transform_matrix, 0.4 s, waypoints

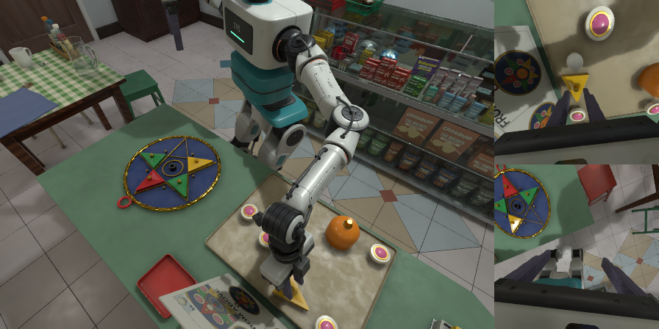R 332 -139 321, 0 0 -100, -17 -99 0, 128. L 387 734 65, -8 26 -96, -95 -30 0, 34. Base. Camera 569 815 731, -32 -55 -77, -87 49 1
right matrix: 0.986 -0.166 0.001 0.332 -0.166 -0.986 0.002 -0.139 0.001 -0.003 -1.000 0.321; gripper: 0.128
left matrix: 0.290 -0.954 -0.082 0.387 -0.917 -0.301 0.262 0.734 -0.274 -0.001 -0.962 0.065; gripper: 0.034
base: 0.000 0.000 0.000

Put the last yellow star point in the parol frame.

right matrix: 0.986 -0.166 0.001 0.332 -0.166 -0.986 0.002 -0.138 0.001 -0.002 -1.000 0.321
left matrix: 0.290 -0.954 -0.082 0.388 -0.917 -0.301 0.261 0.733 -0.274 0.000 -0.962 0.043
